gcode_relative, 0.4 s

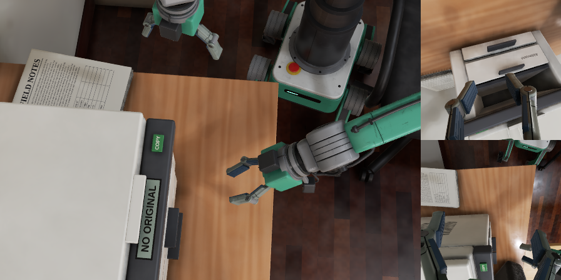R 487 -246 332, 0 0 -100, 0 100 0, 116. L 670 -71 187, 41 -65 -64, 90 42 14, 47. Camera 951 -14 1233, -32 -12 -94, -35 94 0

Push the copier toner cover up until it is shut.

T1 G91 G1 X0.1 Y-0.4 Z-0.1
T2 G91 G1 X-2.9 Y9.7 Z8.5 A-0.1 B0.1 C0.1 S116.0
